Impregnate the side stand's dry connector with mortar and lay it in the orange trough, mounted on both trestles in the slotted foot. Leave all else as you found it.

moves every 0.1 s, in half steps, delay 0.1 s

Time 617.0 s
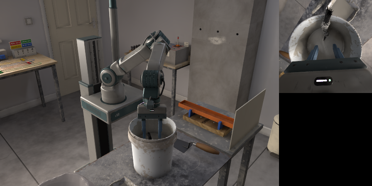C525 R515642448499597476400500504050e527570548

hold
hold
hold
hold
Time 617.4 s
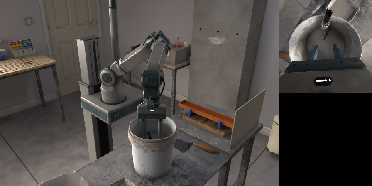C525 R515642448499597476400500504050e527570548

R503512494
R506524485
R509540479498498500500
R509550477
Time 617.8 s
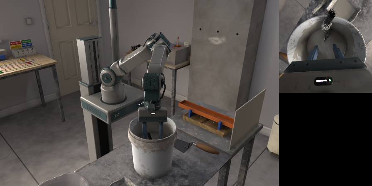C525 R516647445499597475400500503050e528573545

R504554485498500500500
R501552494
R500542500
R500530500
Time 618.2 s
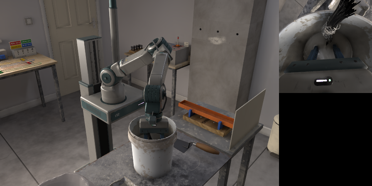C525 R516658443499597475400500503050e529578542

R500516500
hold
hold
hold
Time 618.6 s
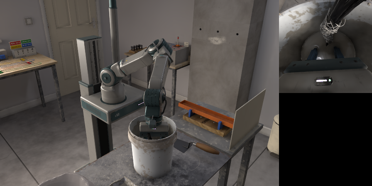C525 R516660443499597474400500503050e529579542

R500498500500500500460
R500498500500500500460
R500500500500500500465
hold
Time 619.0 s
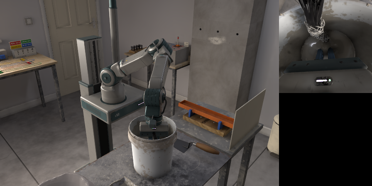C525 R516660443499597474400500503012e529579542

hold
hold
hold
hold
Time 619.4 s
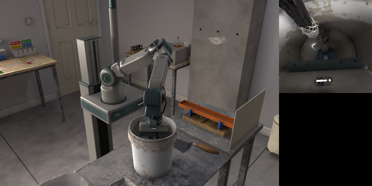C525 R516660443499597474400500503010e529579542

R500502500
R496508501
R494512501500500500500
R492516499
